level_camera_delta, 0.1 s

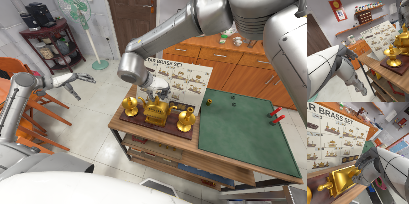R 23 440 386, 0 100 0, 92 0 39, 31, tips 15 27 134, 25 74 136, 7 74 135, -11 43 71. L -371 475 473, 44 89 12, -55 38 -74, 104, tips 9 10 133, 25 -112 135, 6 -113 135, -11 -113 131. Base. Camera 653, 0 78 63, 100 0 0

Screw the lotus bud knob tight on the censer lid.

R499500501501481500499t500501500i500500500m500500500r500500500 L500500500500500500500 B500500500
